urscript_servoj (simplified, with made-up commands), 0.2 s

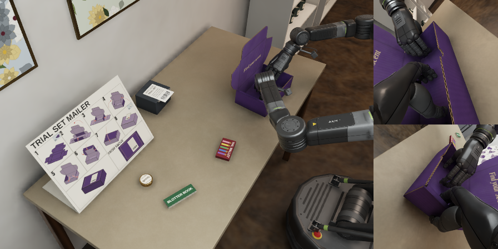R joints 73 40 -78 86 91 -52 -53, 549 -130 23, 24 -5 -97, 8 100 -4, 8, tips 15 38 123, 21 61 124, 4 61 124, -12 61 121, -27 64 109. L joints 72 29 -78 82 83 -50 -36, 544 32 17, 16 1 -99, -17 98 -2, 72, tips 14 -2 124, 21 -89 125, 4 -89 125, -13 -90 122, -27 -89 109. Torso joints 243. Base. Camera 170 1196 1089, 38 -57 -73, -83 -55 0
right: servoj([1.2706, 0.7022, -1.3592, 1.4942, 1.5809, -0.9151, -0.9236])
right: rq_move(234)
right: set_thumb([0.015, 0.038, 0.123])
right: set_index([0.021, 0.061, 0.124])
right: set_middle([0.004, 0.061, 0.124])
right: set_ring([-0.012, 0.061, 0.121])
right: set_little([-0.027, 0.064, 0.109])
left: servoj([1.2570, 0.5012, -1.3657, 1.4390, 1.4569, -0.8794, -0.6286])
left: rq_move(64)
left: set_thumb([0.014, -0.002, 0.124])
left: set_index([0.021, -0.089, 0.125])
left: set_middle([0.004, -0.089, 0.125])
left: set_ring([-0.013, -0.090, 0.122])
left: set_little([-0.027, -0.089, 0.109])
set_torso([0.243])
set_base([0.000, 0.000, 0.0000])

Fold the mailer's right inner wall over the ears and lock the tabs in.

right: servoj([1.2382, 0.7147, -1.3273, 1.4849, 1.6363, -0.8881, -0.9890])
right: rq_move(255)
right: set_thumb([0.017, 0.064, 0.111])
right: set_index([0.021, 0.054, 0.122])
right: set_middle([0.004, 0.058, 0.123])
right: set_ring([-0.012, 0.058, 0.120])
left: servoj([1.2373, 0.5021, -1.3658, 1.4262, 1.4668, -0.8645, -0.6556])
left: rq_move(73)
left: set_thumb([0.015, -0.006, 0.124])
left: set_ring([-0.013, -0.089, 0.122])
left: set_little([-0.028, -0.091, 0.108])
set_base([0.000, 0.000, 0.0003])
